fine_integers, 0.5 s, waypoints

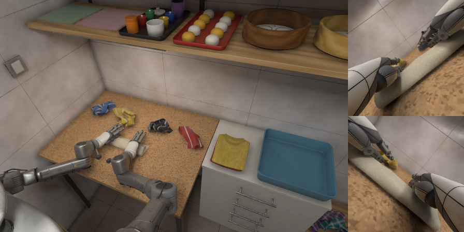R 680 143 782, 44 6 -90, 89 13 44, 38, tips 30 104 101, 29 152 108, 5 166 110, -19 156 106. L 680 295 783, 45 -7 -89, -88 14 -45, 39, tips 30 -104 102, 29 -152 108, 5 -166 110, -19 -157 105. Base. Camera 83 -433 1806, 64 33 -69, 41 -91 -5
67992,14274,78172,18286,21210,4938,3833,3037,10441,10141,2864,15213,10836,479,16573,10997,-1933,15618,10568,68021,29479,78308,-18188,21197,-5051,3888,3023,-10386,10196,2884,-15236,10810,457,-16553,11014,-1892,-15653,10513,0,0,0

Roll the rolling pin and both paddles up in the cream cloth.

70174,14210,78064,18306,21218,4928,4351,2937,9936,10637,2902,15439,10433,473,16547,10972,-1941,15629,10555,70108,29535,77946,-18203,21212,-4968,4497,2887,-9851,10748,2929,-15536,10410,453,-16601,10958,-1901,-15662,10502,2,0,2
